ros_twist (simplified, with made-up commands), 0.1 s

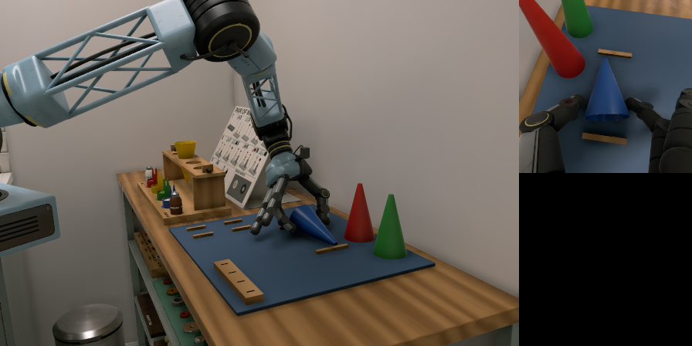R 685 -317 41, -24 -54 -81, -91 41 0, 71, tips 0 -48 176, 30 123 159, 0 46 178, -30 125 157. Base. Camera -261 -901 411, 78 59 -22, 60 -80 -4

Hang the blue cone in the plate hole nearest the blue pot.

twist: {linear: {x: 0.000, y: 0.000, z: 0.000}, angular: {x: 0.00, y: 0.00, z: 0.00}}
gripper: {position: 0.067}
thumb: {thumb_x: 0.000, thumb_y: 0.044, thumb_z: 0.000}
index: {index_x: 0.000, index_y: 0.000, index_z: 0.000}
middle: {middle_x: 0.000, middle_y: -0.034, middle_z: 0.000}
ring: {ring_x: 0.000, ring_y: 0.000, ring_z: 0.000}
cmd_vel: {linear: {x: 0.000, y: 0.000}, angular: {z: 0.00}}
